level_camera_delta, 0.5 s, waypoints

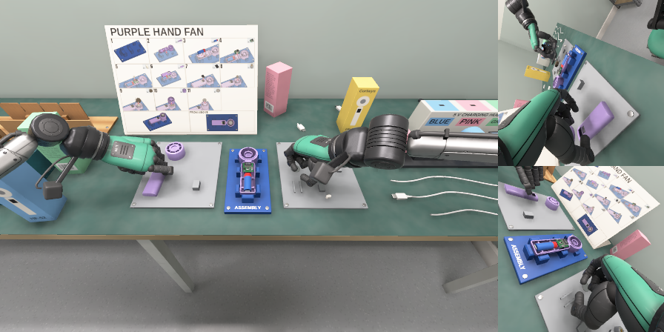R 117 399 326, -5 100 6, -55 -8 83, 6, tips 18 32 106, 18 62 108, 7 43 74, -10 40 66, -21 39 60. L -237 428 355, 7 92 39, -100 4 8, 28, tips 16 -17 107, 16 -77 107, 6 -43 74, -10 -40 66, -21 -39 59. Base. Head 0 39. Camera 451, 0 75 66, 100 0 0

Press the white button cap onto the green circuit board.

R571520476503556502501t500500500i500500500m500500500r500500500l501500500 L500500500t500500500i500500500m500500500r500500500l500500500 B500500500
